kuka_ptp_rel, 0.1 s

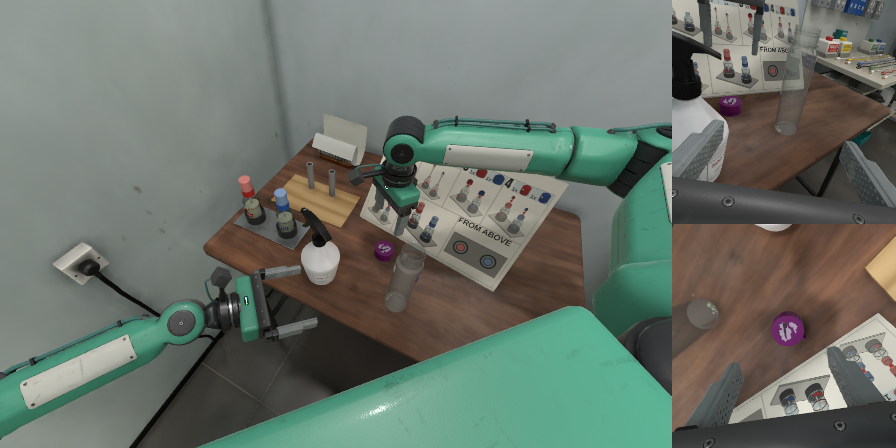R joints 82 59 -91 115 83 -85 -39, 515 -286 164, -1 0 -100, 100 10 -1, 80. L joints 45 44 -82 122 107 -15 122, 393 -42 148, 2 -98 -20, -100 -2 0, 110. Torso joints 629. Base. Head -18 49. Camera 128 -25 667, 62 -20 -76, -31 -95 0

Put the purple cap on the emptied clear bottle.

R: PTP_REL {A1 -1.73, A2 -0.37, A3 -0.91, A4 -1.23, A5 -1.67, A6 1.98, A7 -1.22}
